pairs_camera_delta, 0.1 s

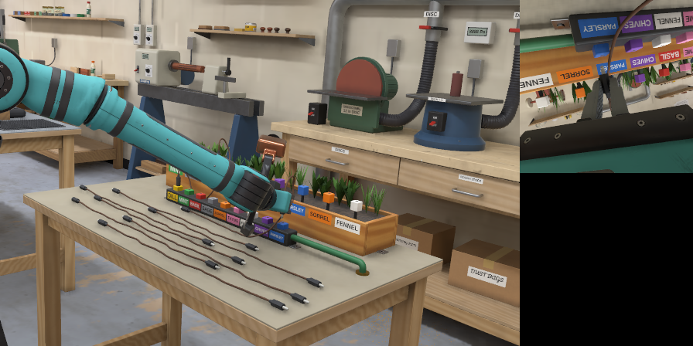R 56 84 1490, 37 22 90, -90 -15 41, 13. Camera 505, 6 -97 -22

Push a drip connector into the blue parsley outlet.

position x=+4 y=+2 z=+13 rotation rx=+0.3 ry=+0.0 rz=+0.0 grip=-12
